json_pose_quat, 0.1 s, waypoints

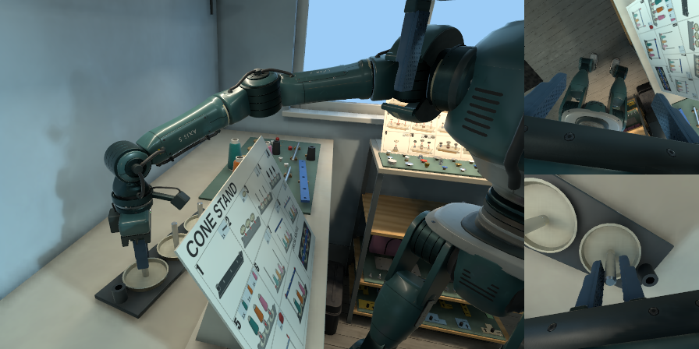R 578 -406 883, 1 -1 -100, 29 96 0, 21. L 352 -9 1257, 0 0 -100, 0 -100 0, 110. Base. Camera 667 113 1295, -53 -73 -42, -82 58 3
{"right": {"position": [0.578, -0.406, 0.883], "rotation": [0.007, 0.149, 0.989, -0.003], "gripper": 0.021}, "left": {"position": [0.352, -0.009, 1.257], "rotation": [0.000, 1.000, 0.000, 0.000], "gripper": 0.110}, "base": [0.000, 0.000, 0.000]}

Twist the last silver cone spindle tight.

{"right": {"position": [0.578, -0.406, 0.884], "gripper": 0.000}}
